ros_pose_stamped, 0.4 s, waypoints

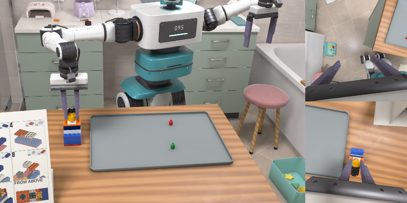R 322 -577 108, 0 0 -100, -35 -94 0, 30. L 364 288 296, 0 0 -100, 0 -100 0, 128. Base. Camera 1511 -936 838, -75 45 -48, 49 87 5
right_pose: {position: {x: 0.3223, y: -0.5768, z: 0.1076}, orientation: {x: 0.984, y: -0.176, z: 0.001, w: 0.000}}
right_gripper: {position: 0.0299}
left_pose: {position: {x: 0.3638, y: 0.2881, z: 0.2965}, orientation: {x: 1.000, y: 0.000, z: 0.000, w: 0.000}}
left_gripper: {position: 0.1280}
base: {forward: 0.0000, left: 0.0000, turn_left: 0.000}

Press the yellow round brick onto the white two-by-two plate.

right_pose: {position: {x: 0.3218, y: -0.5775, z: 0.0949}, orientation: {x: 0.984, y: -0.176, z: 0.001, w: 0.000}}
right_gripper: {position: 0.0003}
